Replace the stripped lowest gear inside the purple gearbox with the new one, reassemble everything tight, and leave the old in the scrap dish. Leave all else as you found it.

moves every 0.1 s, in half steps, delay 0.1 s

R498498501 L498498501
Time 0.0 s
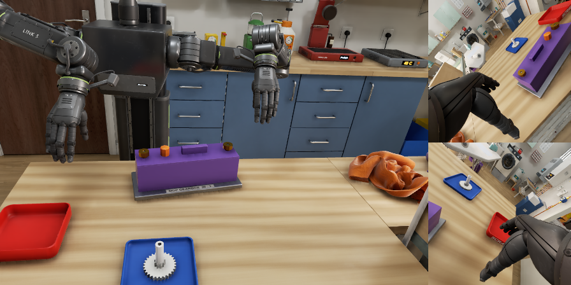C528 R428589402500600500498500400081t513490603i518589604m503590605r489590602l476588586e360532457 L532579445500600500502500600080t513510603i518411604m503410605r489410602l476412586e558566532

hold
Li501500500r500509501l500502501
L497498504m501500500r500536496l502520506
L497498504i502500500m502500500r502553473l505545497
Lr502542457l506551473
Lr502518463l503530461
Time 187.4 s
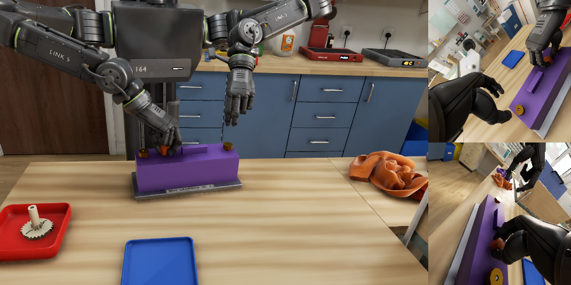C528 R475594414504600499599496490016t509525604i520552604m504554605r491536547l482535543e381526424 L514576426500600500507500600035t513484604i520437605m505436605r491466556l482468550e570512498

R498462501500500509500t500495500i500505500m500505500r500499501l500500501e511474503
R501452502t502494500i499507500m500506500r500500503l501498502e507470505
R504454503m501504500r500498505l500498504e507472505
R517468502t503498501i500502501m501501500r500499503l500499503
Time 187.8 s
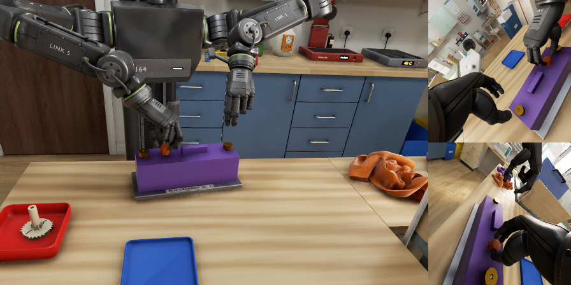C528 R475589414500600500600500490025t510521604i520558605m504559605r492536548l482534544e381523425 L514576425500600500507500600035t513484604i520437605m505436605r491466556l482468550e570512498

R530482499i500499501r500498503
R534498499m500499500r500499503l501500501
R530510499l501500501
R519516501r500500502l500500501
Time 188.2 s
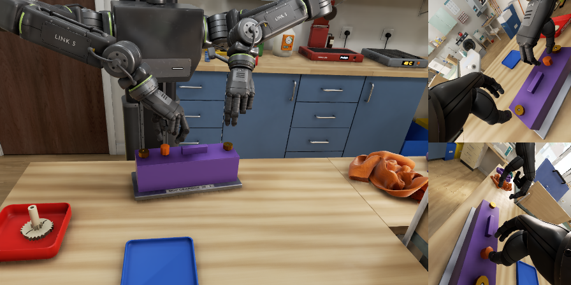C528 R479586414500600500600500490028t512519605i520559606m505560605r492534553l482533547e385520424 L514576426500600500507500600035t513484604i520437605m505436605r491466556l482468550e570512498

R507518501l500500501
R501518502r500500501l500500501
R499520503l500500501
R499522503l500500501
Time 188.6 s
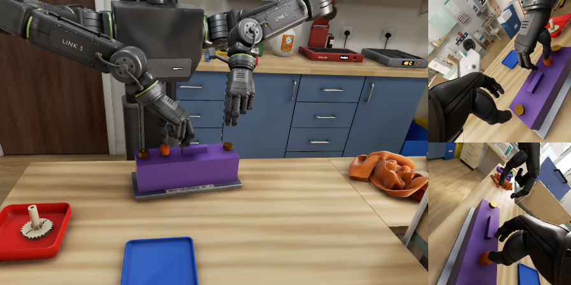C528 R481588414500600500600500490028t512519605i520559606m505560605r492534555l482533548e388521423 L514576426500600500507500600035t513484604i520437605m505436605r491466556l482468550e570512498

R498526501l500500501
R497526499
hold
hold
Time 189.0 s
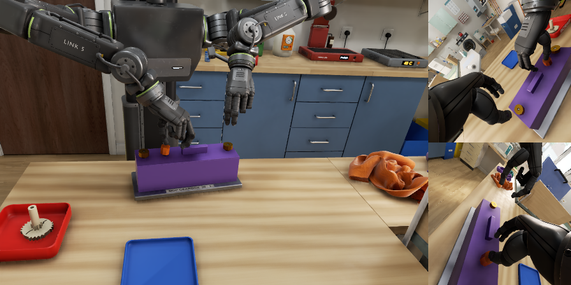C528 R481589414499600499600501490028t513519604i520559606m505560605r492533555l482533549e388522423 L514575426500600500507500600035t513484604i520437605m505436605r491466556l482468550e570512498

hold
hold
hold
Rt498501501
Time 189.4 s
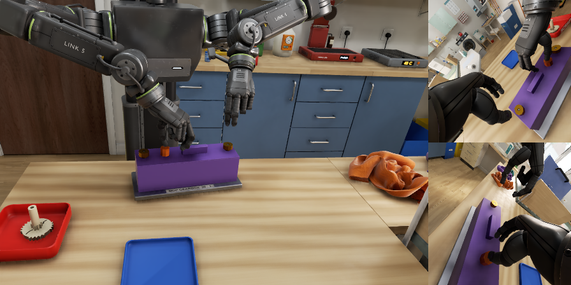C528 R481590414499600500600501490028t513518604i520559606m505560605r492533555l482533550e389522423 L514576426500600500507500600035t513484604i520437605m505436605r491466556l482468550e570512498

hold
hold
R494494501t499495501i500506500m500506501
R482470505t499490500i500509500m500509500
R451450523t499488500m500507500e440478524
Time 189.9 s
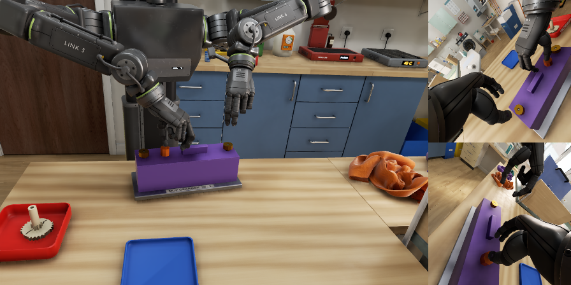C528 R481589414498600500600502490029t513519605i520560606m505561605r492533555l482533550e388522423 L514576426500600500507500600035t513484604i520437605m505436605r491466556l482468550e570512498

R415436545t500493500e406474541
R389438565t500499500e382482555
R382448568t501502500e377498562
R401460556e397508558
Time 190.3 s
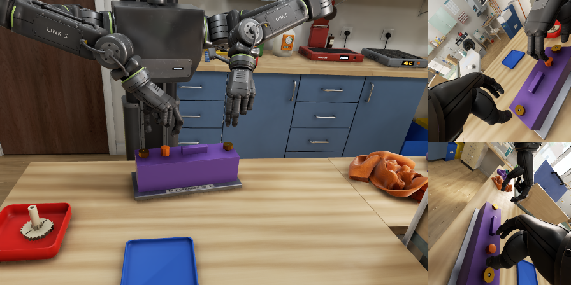C528 R471581419500600499600500490047t512509605i520568606m505568605r492533555l482533550e376518428 L514576426500600500507500600035t513484604i520437605m505436605r491466556l482468550e570512498

R427472541e423512546
R459484525e456508527
R480492514
hold
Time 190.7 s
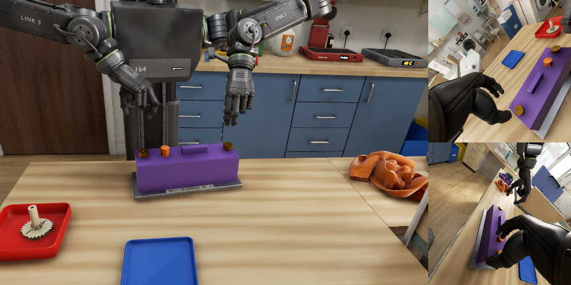C528 R457576427500600499600500490045t513510605i520568606m505568605r492533555l482533550e361520437 L514575425500600500507500600035t513484604i520437605m505436605r491466556l482468550e570512498

hold
hold
hold
hold
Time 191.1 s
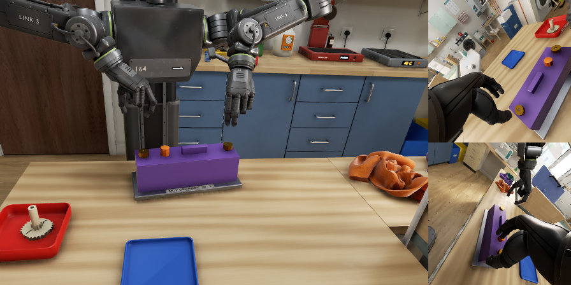C528 R456575427500600500600500490045t513510605i520568606m505568605r492533555l482533550e360520437 L514576426500600500507500600035t513484604i520437605m505436605r491466556l482468550e570511498

hold
hold
hold
hold
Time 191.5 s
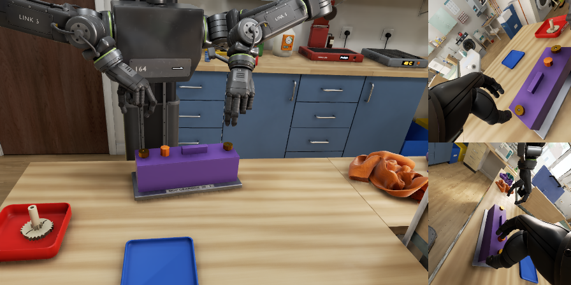C528 R456575427500600500600500490045t513510605i520568606m505568605r492533555l482533550e360520437 L514576426500600500507500600035t513484604i520437605m505436605r491466556l482468550e570511498

hold
hold
hold
hold
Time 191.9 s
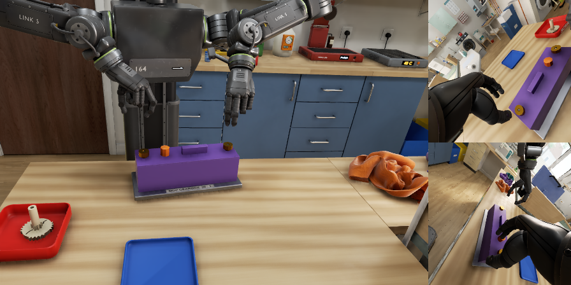C528 R456575427500600500600500490045t513510605i520568606m505568605r492533555l482533550e360520437 L514576426500600500507500600035t513484604i520437605m505436605r491466556l482468550e570511498

done
